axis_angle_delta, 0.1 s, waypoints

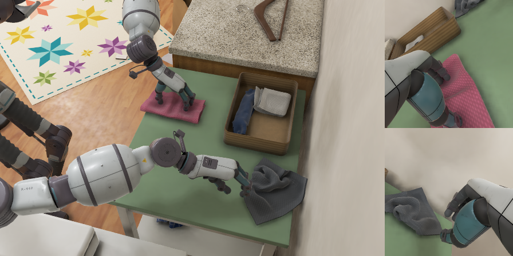R 983 -252 113, 44 0 -90, 90 1 44, 30, tips 21 33 153, 30 83 155, 6 83 155. L 686 130 26, -1 0 -100, -100 4 1, 86, tips 21 -5 153, 30 -111 155, 6 -111 154. Camera 1004 -855 1079, -16 63 -76, 97 23 -1

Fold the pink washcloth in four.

right position: 0.1 0.0 0.0; rotation: -0.23 0.97 -0.12 0.7; gripper: 3.1; thumb: 0.0 0.0 0.0; index: 0.0 -0.1 0.0; middle: 0.0 0.1 -0.1
left position: 0.0 0.1 -0.2; rotation: 0.46 0.88 -0.10 0.4; gripper: 9.2; thumb: 0.1 0.4 0.0; index: 0.0 -0.3 0.0; middle: 0.0 -0.2 0.0
